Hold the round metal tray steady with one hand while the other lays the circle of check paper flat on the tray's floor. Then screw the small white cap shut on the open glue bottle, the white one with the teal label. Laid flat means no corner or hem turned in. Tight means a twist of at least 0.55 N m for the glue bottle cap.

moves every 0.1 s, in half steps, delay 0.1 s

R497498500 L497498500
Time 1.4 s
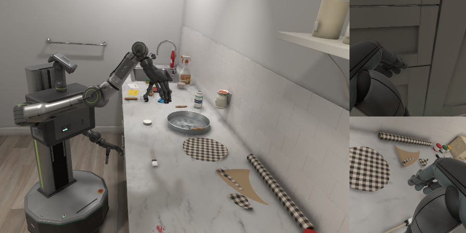C524 R487617568500600500583500444114t518487647i525624648m505625649r485625645l467623622e408623565 L407800683531579447406517470114t518513647i525376648m505375649r485375645l467377622e292727724

L493500501498502504500
L487504500494506512500
L477506500489510522500
L469506499486514527500
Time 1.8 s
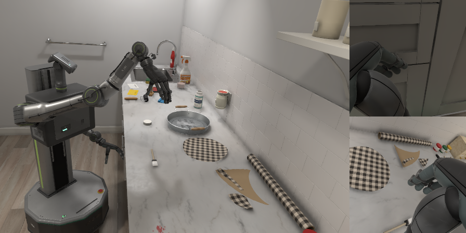C524 R487617568500600500583500444114t518487647i525624648m505625649r485625645l467623622e408623566 L406801683527579445405513471114t518513647i525376648m505375649r485375645l467377622e292726725

L461502495484518531500
R496498498 L457496491482522532500
L454490488480524533500
L452486487480524533500
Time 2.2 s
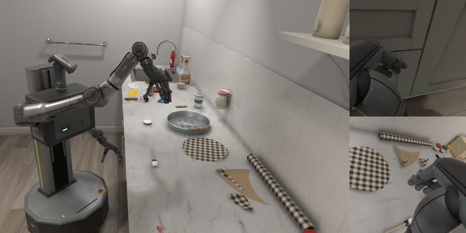C524 R487617568500600500583500444114t518487647i525624648m505625649r485625645l467623622e408623566 L399801682506577436402493481114t518513647i525376648m505375649r485375645l467377622e296724736

L449480487481526531500
L448474485480526529500
L448468485480528529500
L449464487481526528500
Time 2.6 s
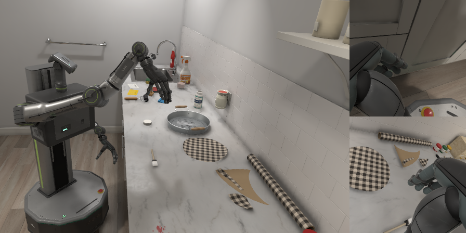C524 R487617568500600500583500444114t518487647i525624648m505625649r485625645l467623622e408623565 L390798680486569429403475496114t518513647i525376648m505375649r485375645l467377622e302720748

L454466490483524524500
L461470493485520520500
L473478496489514512500
L485486497
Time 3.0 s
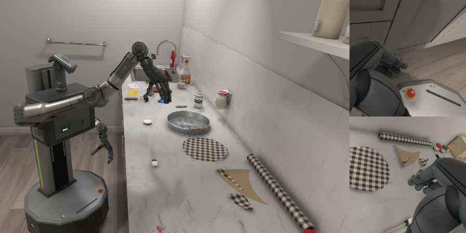C524 R487617568500600500583500444114t518487647i525624648m505625649r485625645l467623622e408623565 L380792677464557426409461514114t518513647i525376648m505375649r485375645l467377622e307716756

L494494499497502502500
hold
hold
hold
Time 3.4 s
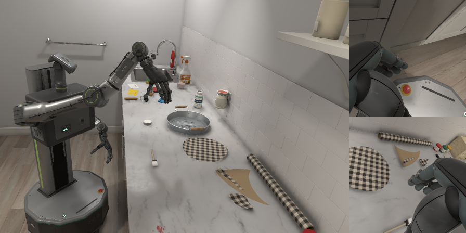C524 R487617567500600500583500444114t518487647i525624648m505625649r485625645l467623622e408623565 L379791677462555425410459516114t518513647i525376648m505375649r485375645l467377622e308715758

Lm500502500
L499498498i498500500m500523498r500512501l500503502
Li495500500m500552482r500549492l503529508
Li494500500m502564454r502570465l507564495
Li495500500m503545450r503558437l508571461
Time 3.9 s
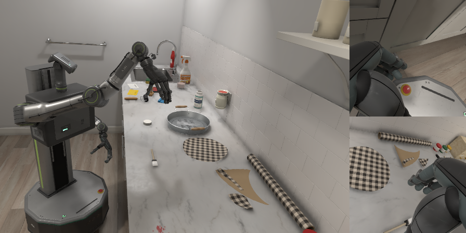C524 R487617567500600500583500444114t518487647i525624648m505625649r485625645l467623622e408623565 L379791677462555425410459516105t518513647i523376648m505403645r485395645l467386627e308715758

Lm502518465r503527449l505542443
hold
Lm500501492l500499485
Lr500500497l501500498
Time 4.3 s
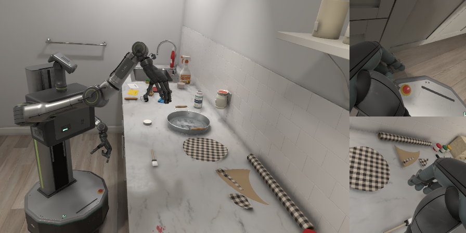C524 R487617568500600500583500444114t518487647i525624648m505625649r485625645l467623622e408623565 L379791677462555425410459516083t518513647i518376648m507448594r488453584l474455576e308715758

R496496501 L497498500l501500498
R496490501e500492500 L497492500r500500498l500499497e501494502
R494482499e500484500 L497484500r500500498l500500498e501484502
R496472498e500476500 L500474500r500499498l500500499e503474500
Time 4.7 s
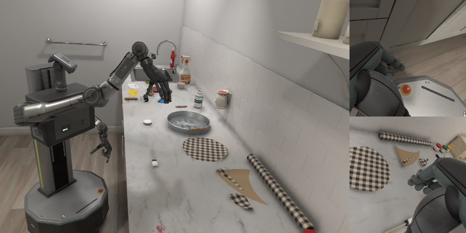C524 R487616568500600500583500444114t518487647i525624648m505625649r485625645l467623622e408623565 L379791677462555425410459516083t518513647i518376648m507448589r488453581l475454572e308715758

R496464498e500466500 L500466500e503466500
R497456500e501458502 L500456500e503458500
R497448500e500450503 L497448500e501450502
R497440500e497440502 L497440500e501444504
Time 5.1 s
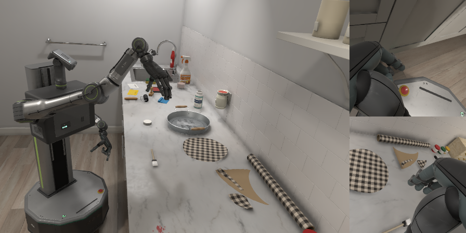C524 R487611568500600500583500444114t518487647i525624648m505625649r485625645l467623622e408618565 L379785677462555425410459516083t518513647i518376648m507448589r488453579l475454571e308710758

R496432498e494430505 L497434500e502440506
R496434498e495432504 L499436498e502440506
R494438499e497438502 L500438500e502442503
R497444500e501446502 L500444500e501446502
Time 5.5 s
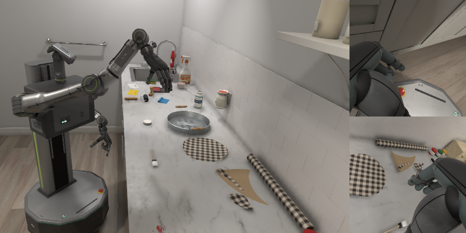C524 R487600568500600500583500444114t518487647i525624648m505625649r485625645l467623622e407606566 L379774677462555425410459516083t518513647i518376648m507448589r488453579l475454571e308699759

R497442500e500444503 L498442501e501444502
R497442500e500444503 L497444500e501446502
R494440499e498442501 L497442500e501446502
R494444499e500448500 L499446498e502450499
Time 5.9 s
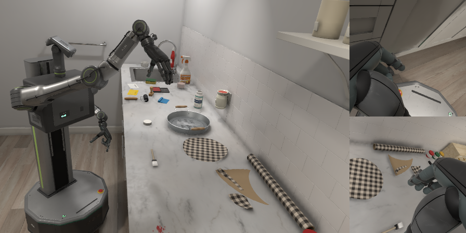C524 R487591568500600500583500444114t518487647i525624648m505625649r485625645l467623622e407596566 L379765677462555425410459516083t518513647i518376648m507448589r488453579l475454571e308689759

R496444498e500446500 L499446498e503448500
R497444500e500446503 L499444498e501446502
R497446500e500446503 L497444500e501446502
R496446501e501448502 L497446500e501448502
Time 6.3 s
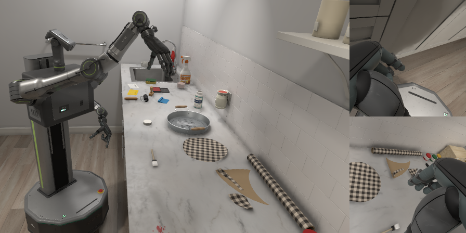C524 R487581567500600500583500444114t518487647i525624648m505625649r485625645l467623622e407587566 L379755677462555425410459516083t518513647i518376648m507448589r488453579l475454571e308680759

R494444499e500448500 L497446500e501448502
R496446498e500448500 L499448498e503448500
R496444498e498444501 L497444500e502446503
R496446498e500446503 L498446501e502448503
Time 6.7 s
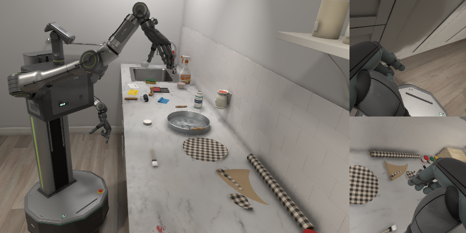C524 R487572568500600500583500444114t518487647i525624648m505625649r485625645l467623622e407578566 L379746677462555425410459516083t518513647i518376648m507448589r488453579l475454571e308671759

R496446501e500448503 L498448501e502448503
R496444501e500446503 L499446498e503448500
R496444501e500446503 L499444498e503448500
R496446498e500448500 L497446500e500448500
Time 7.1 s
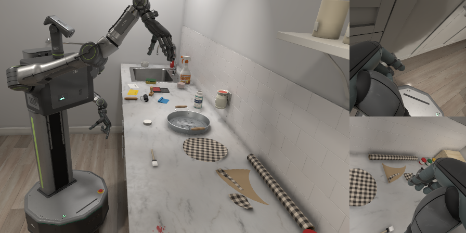C524 R487563568500600500583500444114t518487647i525624648m505625649r485625645l467623622e407569566 L379737677462555425410459516083t518513647i518376648m507448589r488453579l475454571e309662759

R496446498e500448500 L497448500e501448502
R496446498e500448500 L497448500e501448502
R496446498e501448502 L499446498e503448500
R494444499e501446502 L497444500e501446502
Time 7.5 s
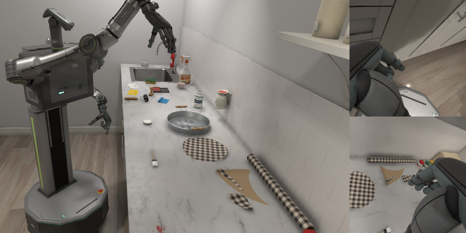C524 R487554568500600500583500444114t518487647i525624648m505625649r485625645l467623622e407560566 L379728677462555425410459516083t518513647i518376648m507448589r488453579l475454571e308653759

R494444499e500446503 L497444500e502446503
R496446501e500448503 L497448500e501450502
R496446498e500446503 L497448500e504450502
R496446498e500448503 L497448500e503450500
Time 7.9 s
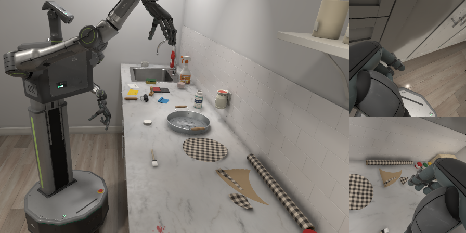C524 R487544568500600500583500444114t518487647i525624648m505625649r485625645l467623622e407551566 L379718677462555425410459516083t518513647i518376648m507448589r488453579l475454571e308643759

R496446498e501448502 L497446500e501450502
R494448499e501450502 L497448500e503450500
R494452499e503454500 L499452498e503452500
R496458501e504462499 L499458498e502458496
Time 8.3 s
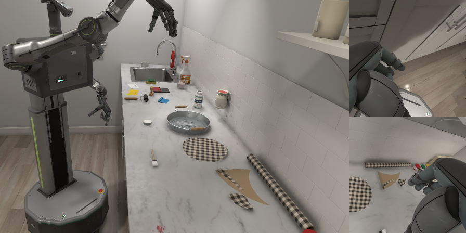C524 R487535567500600500583500444114t518487647i525624648m505625649r485625645l467623622e407542566 L379710677462555425410459516083t518513647i518376648m507448589r488453579l475454571e308634759

R497466500e504470499 L499466498e502466496
R497476500e504478499 L497476500e502474499
R496486498 L497486500
hold
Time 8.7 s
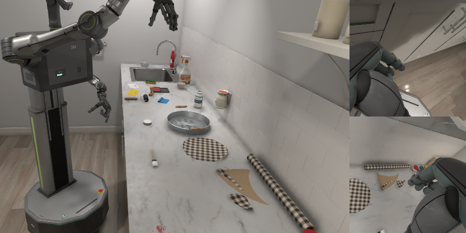C524 R487529568500600500583500444114t518487647i525624648m505625649r485625645l467623622e408536565 L379704677462555425410459516083t518513647i518376648m507448589r488453579l475454571e308628758

hold
hold
Rt500502501i500498501m500498500r500498500l500499501 L513480490496504498500t500498501i500507502
Rt500505501i500495501m500494500r500495500l500496502 L528462478488510497500t500495501i500511501
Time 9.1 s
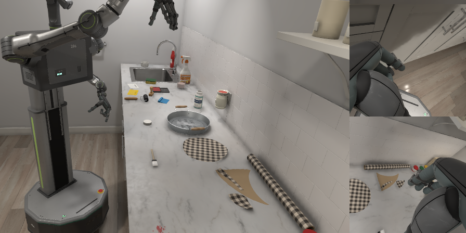C524 R487529568500600500583500444114t518487647i525624648m505625649r485625645l467623622e408535565 L379703677462555425410459516083t518513647i518376648m507448589r488453579l475454571e308627758

Rt500508501i500492501m500491500r500492500l500494503 L546436461482518496500t500492501i500512501
Rt500510500i500491500m500490500r500490500l500493503 L554420452476524496500t500489501i500510500
Rt500510500i500490500m500490500r500489500 L556402445475528497500t500490500i500510500
R496498498t500510500i500490500m500490500r500489500l500496502 L554396442475532497500i500511500
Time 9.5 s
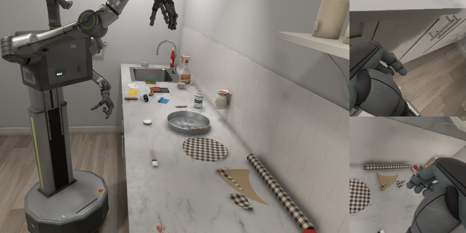C524 R487529568500600500583500444101t518496648i525615650m505615649r485616645l467617626e408535565 L386694672456549424411463527068t518505649i518390649m507448589r488453579l475454571e320631765

R499506493502494499500t500510500i500490500m500489500r500489500l501495503 L551394439476536496500t500497499i500511500
R503514485503486498500t500511500i500490500m500489500r500490500l501492503 L552400433478536492500t500495500i500510500
R509526475506476498500t500511500i500490500m500489500r500490500l501492503 L564414426479534483500t500491500i500510500
R510532471508470497500t500510500i500490500m500489500r500490500l500493501 L575432418481530476500t500489500i500505500
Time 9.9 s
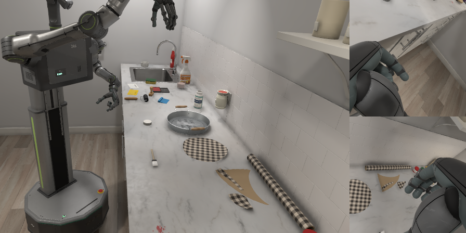C524 R488530567500600500585500447075t518509648i525602650m505602649r485602645l468609629e409537564 L395676662442540429418470550053t518497648i518404649m507448589r488453579l475454571e347636775

R511538466506468495500t500510500i500490500m500489500r500489500l499494499 L588448415484526470500t500489500i500505500
R511540468508466494500t500509500i500489500m500489500r500489500l499492499 L594458415485520466500t500490500
R508540468507466492500t500509500i500489500m500490500r500489500l500491499 L599464419491516463500t500490500
R505540471507466492500t500509500i500489500m500490500r500489500l500490500 L600468423494512464500t500492499i501510498m500500498r500500499l500499499
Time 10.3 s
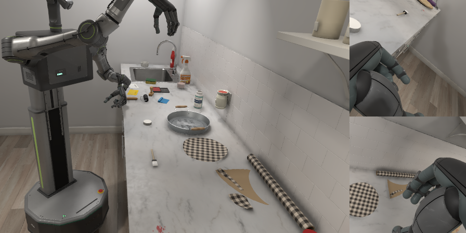C524 R491536562502600504593499463048t518522648i525588650m505587649r485588645l467597630e410546555 L409666648437543435425489565036t518484648i518411649m507448589r488453579l475454571e373651768

R501540469505468491500t500510500m500495500r500495500l500490500 L604472425497508464500t500501500i500501500m500500499l500499500
R499542470504468489500t500510500i500493500m500495500r500495500l500490500 L605474430500504464500t499500500
R497542467504468489500t500503499i500496499m500498500r500496500l500490500 L609476431502500468500t500499500m500500501
R495542468504466486500t501514496i500489497m500493498 L610478436504498469500
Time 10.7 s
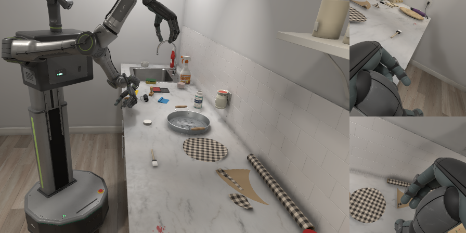C524 R493544557506599508598495482026t518533648i525577650m505578649r485579645l467585630e410556546 L428662635443554438429506570030t518479648i518414649m507448588r488453578l474453571e396661755

R491542469504466486500t500501500i500499500m500498500l500499500 L611480437505494471500
R488544472503468485500t500506498i500497499m500499499l500499500 L611482440506490472500
R485544471503470485500t501514496i500494498m500497499 L612482442506488475500
R482544474502470483500t500497501i500503500m500500501 L611482443506486475500
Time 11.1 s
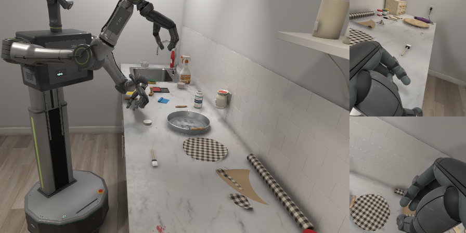C524 R493551552513599511599487502015t518540647i525571649m505574649r485575645l467579630e409568537 L448659624455564438430516569028t518477648i518413649m507449588r488453578l474453571e414666741

R479544473502470483500t499492503i500506502m500501501 L612484445507484477500
R474546474502470483500 L612484445508482478500
R473546476501470482500 L616486446509480480500
R474548477501470482500 L619488447511480481500
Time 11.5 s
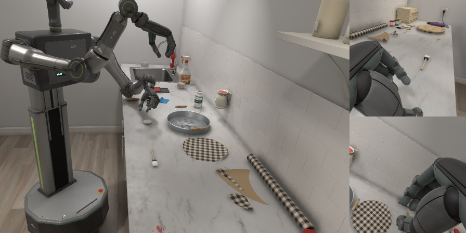C524 R490559547521597515595477520019t518538648i525574649m505574649r485575645l467578630e405581529 L468657614469572438427523564028t518476648i518413649m507449588r488453578l474453571e426667727

R500496503501502502500 L498500501500500500500
hold
hold
L498500504
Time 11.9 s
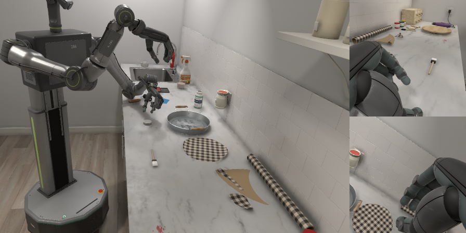C524 R489562546523596517593473525020t518537648i525575649m505575649r485575645l467578630e404585527 L473656612471573438426524563028t518476648i518413649m507449588r488453578l474453571e429667724

R498498497
L496498495
R496492495e501492502 L496490498e502494496
R496478501e502478503 L496478501e502482496
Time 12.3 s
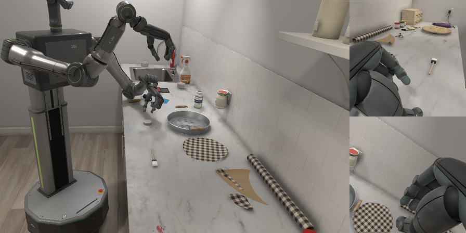C524 R489561547522596516594475523020t518537648i525575649m505575649r485575645l467578630e404584527 L473657612471573438426524563028t518476648i518413649m507449588r488453578l474453571e429668724

R495458504e502460503 L497462502e503464498
R495444504e502446503 L496446501e506452495
R494434499e501436502 L497434500e511444494
R495436497e501436502 L496434498e511442494
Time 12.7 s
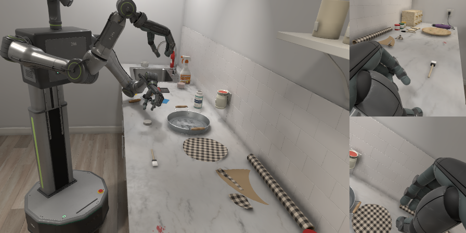C524 R489556547522596516594475523020t518537648i525575649m505575649r485575645l467578630e405578527 L473651612471573438426524563028t518476648i518413649m507449588r488453578l474453571e429663724

R495442497e501442502 L497440500e506446495
R496448498e501448502 L497448500e501450494
R496448501e501448502 L497448500e501450494
R496448501e501448502 L497448500e501450494
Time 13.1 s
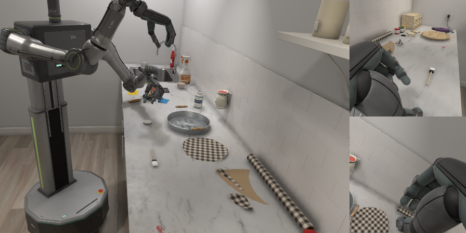C524 R489546547522596516594475523020t518537648i525575649m505575649r485575645l467578630e405568527 L473641612471573438426524563028t518476648i518413649m507449588r488453578l474453571e430653724

R496446501e501448502 L497446500e501450494
R494448499e501450502 L497448500e501450494
R496458498e500458503 L497456500e494454492
R496474498 Le492470493
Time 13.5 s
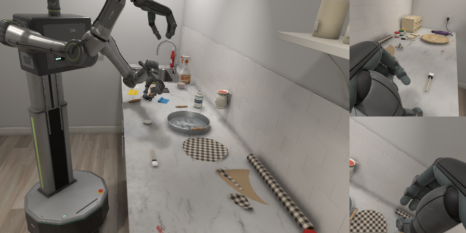C524 R489537547522596516594475523020t518537648i525575649m505575649r485575645l467578630e405559527 L473632612471573438426524563028t518476648i518413649m507449588r488453578l474453571e430644724

hold
L497496500
hold
hold
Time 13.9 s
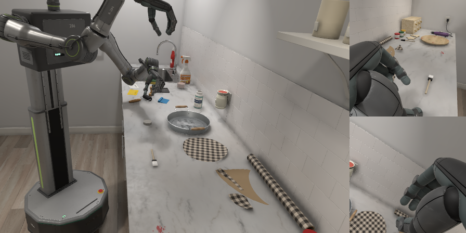C524 R489534547522596516594475523020t518537648i525575649m505575649r485575645l467578630e404556527 L473629612471573438426524563028t518476648i518413649m507449588r488453578l474453571e428640724

hold
L488514520502504499500
L481534541505506496500
L471556569508510497500
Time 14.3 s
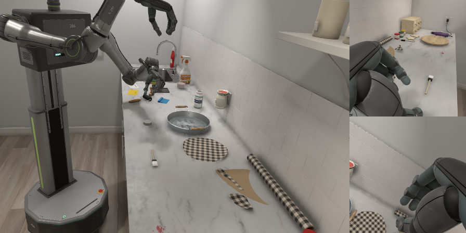C524 R489534547522596516594475523020t518537648i525575649m505575649r485575645l467578630e404556527 L473629613471573438427524563028t518476648i518413649m507449588r488453578l474453571e428640725

L465564584508512497500
L459570596508514497500
L456568602506514498500
L455564604506512498500
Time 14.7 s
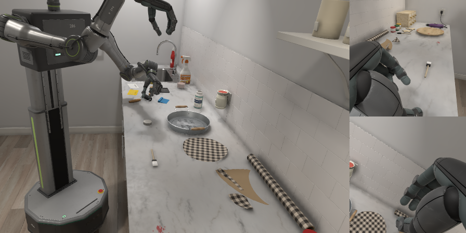C524 R489534547522596516594475523020t518537648i525575649m505575649r485575645l467578630e405556527 L468640626469576444431523569028t518476648i518413649m507449588r488453578l474453571e420636740

L454560606506510498500
L453556608508508497500
L451554613508508497500
L451548615508506497500
